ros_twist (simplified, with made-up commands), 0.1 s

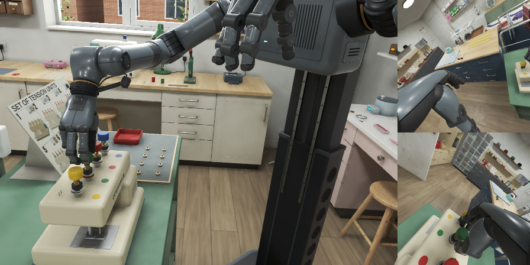R 658 -127 254, 0 0 -100, 66 75 0, 35, tips 16 21 124, 26 72 124, 6 72 124, -13 40 64. L 548 257 542, 0 0 -100, -100 0 0, 96, tips 17 13 122, 29 -106 123, 6 -107 125, -18 -107 121. Camera 857 515 597, -59 -70 -40, -78 62 6

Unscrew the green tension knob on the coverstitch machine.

right_twist: {linear: {x: 0.009, y: 0.004, z: 0.006}, angular: {x: -0.02, y: 0.02, z: -1.96}}
right_gripper: {position: 0.035}
right_thumb: {thumb_x: 0.000, thumb_y: 0.000, thumb_z: 0.000}
right_index: {index_x: 0.000, index_y: 0.000, index_z: 0.000}
right_middle: {middle_x: 0.000, middle_y: 0.000, middle_z: 0.000}
right_ring: {ring_x: 0.002, ring_y: 0.001, ring_z: 0.013}
left_twist: {linear: {x: -0.001, y: 0.001, z: 0.000}, angular: {x: 0.00, y: 0.00, z: 0.00}}
left_gripper: {position: 0.096}
left_thumb: {thumb_x: 0.000, thumb_y: 0.000, thumb_z: 0.000}
left_index: {index_x: 0.000, index_y: 0.000, index_z: 0.000}
left_middle: {middle_x: 0.000, middle_y: 0.000, middle_z: 0.000}
left_ring: {ring_x: 0.000, ring_y: 0.000, ring_z: 0.000}
